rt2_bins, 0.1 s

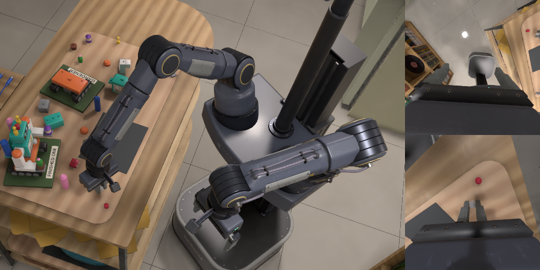R 580 -171 896, 0 0 -100, 99 12 0, 14. L 475 200 1190, 0 0 -100, 0 -100 0, 110. Base. Camera 860 433 2237, -42 -36 -83, -79 60 13

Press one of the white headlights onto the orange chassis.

0 122 111 133 128 128 127 255 128 128 128 128 128 128 0 128 128 128
